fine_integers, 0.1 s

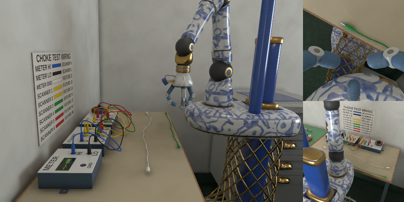R 283 186 981, 1 -2 -100, 1 -100 2, 38, tips 0 -27 133, 24 14 133, -23 14 133. Base. Camera 443 1138 1210, -4 -98 -21, -100 3 3
28313,18594,98121,31207,223,132,3842,0,-2714,13259,2359,1398,13266,-2325,1386,13262,0,0,0

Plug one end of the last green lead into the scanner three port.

28312,18604,96900,31208,222,132,3819,0,-2782,13296,2424,1387,13279,-2304,1378,13253,1,15,0
